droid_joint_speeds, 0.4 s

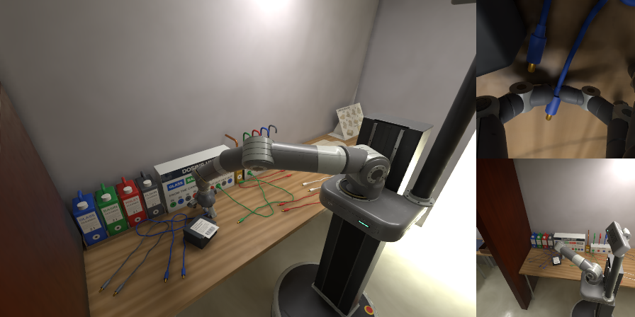R joints 27 76 -43 75 37 54 -6, 436 -543 14, -8 -11 -99, 4 -99 10, 5, tips 0 -14 158, 30 98 175, 0 14 160, -30 96 176. Torso joints 863. Base. Camera 800 276 841, -50 -72 -48, -82 58 -1

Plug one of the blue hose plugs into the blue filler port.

[-0.09, -0.30, -0.12, 0.29, -0.08, 0.10, -0.15, 1.00, 0.000, 0.000, 0.000, 0.000, 0.000, 0.000, 0.000, -0.002, -0.002, 0.000, -0.003, 0.000, -0.002, 0.000, 0.000, 0.000]
